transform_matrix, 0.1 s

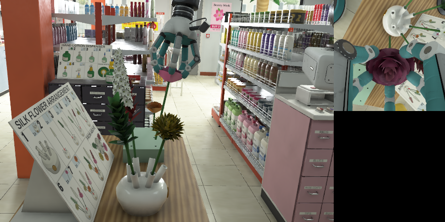R 527 160 337, 7 34 -94, 100 1 7, 57, tips 0 -38 146, 36 -12 147, 22 30 146, -19 28 146, -35 -11 146. Base. Camera 279 984 467, 28 -92 -28, -95 -31 4
matrix: -0.038 0.997 0.065 0.527 0.940 0.014 0.340 0.160 0.338 0.074 -0.938 0.337; gripper: 0.057; thumb: 0.000 -0.038 0.146; index: 0.036 -0.012 0.147; middle: 0.022 0.030 0.146; ring: -0.019 0.028 0.146; little: -0.035 -0.011 0.146
base: 0.000 0.000 0.000

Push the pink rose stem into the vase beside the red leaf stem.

matrix: -0.056 0.996 0.066 0.521 0.928 0.027 0.371 0.180 0.368 0.083 -0.926 0.324; gripper: 0.042; thumb: 0.000 -0.026 0.142; index: 0.017 -0.006 0.140; middle: 0.012 0.014 0.140; ring: -0.010 0.014 0.140; little: -0.018 -0.004 0.140
